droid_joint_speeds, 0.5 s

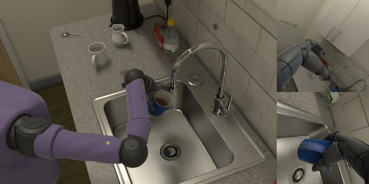R joints 79 80 -64 111 53 -81 39, 512 -498 203, -10 -28 -95, 97 -25 -3, 72, tips 16 -4 106, 26 84 107, 7 84 107. L joints 125 31 -44 128 67 -90 146, 366 34 626, 32 -92 -21, -95 -32 -6, 83, tips 17 11 104, 26 -92 107, 7 -92 107. Torso joints 255. Camera -290 -865 1147, 61 35 -71, 43 -90 -8

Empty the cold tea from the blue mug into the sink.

[-0.19, 0.14, 0.00, -0.16, 0.32, 0.52, 0.31, 0.31, 0.000, 0.000, 0.000, 0.000, 0.000, 0.000, 0.000, 0.000, 0.000, 0.00, 0.00, 0.00, 0.00, 0.00, 0.00, 0.00, 0.00, 0.000, 0.000, 0.000, 0.000, 0.000, 0.000, 0.000, 0.000, 0.000, 0.000]
